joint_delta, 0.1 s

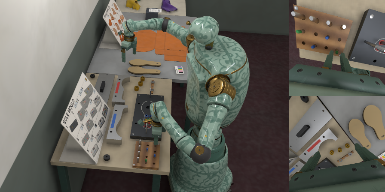R joints 86 72 -67 106 133 -126 117, 455 -403 194, 0 0 -100, -63 -77 0, 110. L joints 48 52 -51 129 111 -131 99, 374 231 59, 0 0 -100, -21 -98 0, 23. Torso joints 286. Base. Camera 632 1392 1262, -13 -78 -61, -99 13 4

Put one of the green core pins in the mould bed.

L480494504491472511482500 B500500500
